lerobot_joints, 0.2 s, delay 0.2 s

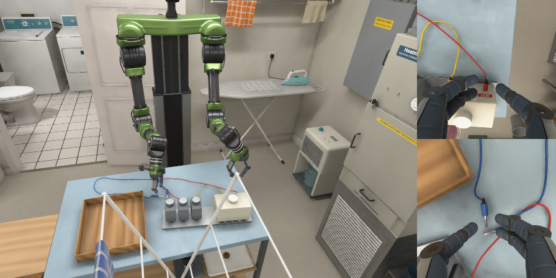R joints -10 5 102 -20 -73 -150, 551 -172 925, 0 0 -100, -94 35 0, 26, tips 0 -22 146, 12 21 147, -12 21 146. L joints -7 25 89 -41 -104 -101, 630 222 1009, 10 -2 -99, 12 99 0, 26, tips 0 23 146, 12 -21 147, -12 -21 146. Torso joints 711. Base. Camera 1575 -203 1889, -80 23 -55, 25 97 4
{"right_j1.pos": -10.3, "right_j2.pos": 5.0, "right_j3.pos": 102.4, "right_j4.pos": -19.9, "right_j5.pos": -72.6, "right_j6.pos": -149.5, "right_grip.pos": 21, "right_thumb_x.pos": 0.0, "right_thumb_y.pos": -22.2, "right_thumb_z.pos": 145.8, "right_index_x.pos": 11.5, "right_index_y.pos": 21.3, "right_index_z.pos": 146.6, "right_middle_x.pos": -11.5, "right_middle_y.pos": 21.4, "right_middle_z.pos": 146.5, "left_j1.pos": -7.3, "left_j2.pos": 24.7, "left_j3.pos": 89.3, "left_j4.pos": -41.2, "left_j5.pos": -103.9, "left_j6.pos": -101.4, "left_grip.pos": 21, "left_thumb_x.pos": 0.0, "left_thumb_y.pos": 22.5, "left_thumb_z.pos": 145.5, "left_index_x.pos": 11.5, "left_index_y.pos": -21.0, "left_index_z.pos": 146.7, "left_middle_x.pos": -11.5, "left_middle_y.pos": -21.0, "left_middle_z.pos": 146.5, "t1.pos": 710.9, "forward.pos": 0.0, "left.pos": 0.0, "turn_left.pos": 0.0}

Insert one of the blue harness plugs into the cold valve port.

{"right_j1.pos": -10.2, "right_j2.pos": 4.6, "right_j3.pos": 101.9, "right_j4.pos": -20.3, "right_j5.pos": -71.4, "right_j6.pos": -149.2, "right_grip.pos": 21, "right_thumb_x.pos": 0.0, "right_thumb_y.pos": -22.7, "right_thumb_z.pos": 145.7, "right_index_x.pos": 11.5, "right_index_y.pos": 21.2, "right_index_z.pos": 146.6, "right_middle_x.pos": -11.5, "right_middle_y.pos": 21.9, "right_middle_z.pos": 146.7, "left_j1.pos": -7.3, "left_j2.pos": 24.7, "left_j3.pos": 89.2, "left_j4.pos": -41.2, "left_j5.pos": -103.8, "left_j6.pos": -101.4, "left_grip.pos": 21, "left_thumb_x.pos": 0.0, "left_thumb_y.pos": 22.3, "left_thumb_z.pos": 145.4, "left_index_x.pos": 11.5, "left_index_y.pos": -20.8, "left_index_z.pos": 146.7, "left_middle_x.pos": -11.5, "left_middle_y.pos": -20.9, "left_middle_z.pos": 146.5, "t1.pos": 710.9, "forward.pos": 0.1, "left.pos": -0.1, "turn_left.pos": 0.0}
